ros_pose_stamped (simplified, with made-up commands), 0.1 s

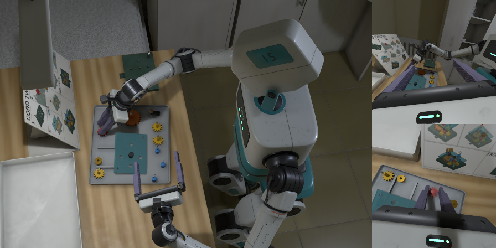R 630 -151 47, 49 6 -87, 12 -99 0, 32. L 438 108 259, 2 -99 -10, -94 -6 33, 128. Base. Camera 491 847 1814, -9 -49 -87, -99 10 5
right_pose: {position: {x: 0.6296, y: -0.1510, z: 0.0474}, orientation: {x: -0.965, y: -0.055, z: -0.257, w: 0.017}}
right_gripper: {position: 0.0320}
left_pose: {position: {x: 0.4376, y: 0.1076, z: 0.2592}, orientation: {x: 0.612, y: -0.421, z: 0.392, w: 0.543}}
left_gripper: {position: 0.1280}
base: {forward: 0.0000, left: 0.0000, turn_left: 0.000}

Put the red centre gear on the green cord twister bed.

right_pose: {position: {x: 0.6308, y: -0.1494, z: 0.0344}, orientation: {x: -0.964, y: -0.056, z: -0.258, w: 0.017}}
left_pose: {position: {x: 0.4375, y: 0.1076, z: 0.2592}, orientation: {x: 0.612, y: -0.421, z: 0.393, w: 0.542}}
base: {forward: -0.0001, left: 0.0000, turn_left: 0.000}
